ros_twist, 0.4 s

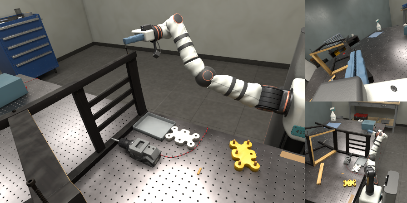R 246 -704 379, 90 -43 1, -43 -89 -15, 3. Camera 876 -182 627, -68 -47 -56, -51 86 -10

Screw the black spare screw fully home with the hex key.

twist: {linear: {x: 0.005, y: -0.002, z: -0.004}, angular: {x: 0.06, y: 0.13, z: -0.04}}
gripper: {position: 0.000}
